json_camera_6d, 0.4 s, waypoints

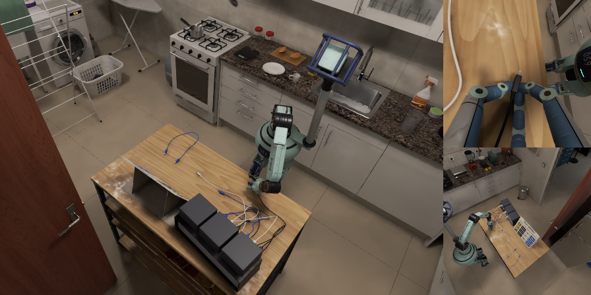R 185 232 1922, -34 8 94, 90 -27 35, 5, tips 0 -16 146, 7 4 146, -2 6 142. Base. Camera 1574, 6 -69 -72
{"arm": {"position": [0.185, 0.232, 1.922], "rotation": [-0.278, -0.960, -0.014, 0.898, -0.265, 0.350], "gripper": 0.005, "thumb": [0.000, -0.016, 0.146], "index": [0.007, 0.004, 0.146], "middle": [-0.002, 0.006, 0.142]}, "base": [0.000, 0.000, 0.000]}

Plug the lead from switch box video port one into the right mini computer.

{"arm": {"position": [0.184, 0.225, 1.911], "rotation": [-0.277, -0.961, -0.015, 0.898, -0.265, 0.352], "gripper": 0.000, "thumb": [0.000, 0.001, 0.137], "index": [-0.012, -0.007, 0.132], "middle": [0.009, -0.005, 0.133]}, "base": [0.000, 0.000, 0.000]}
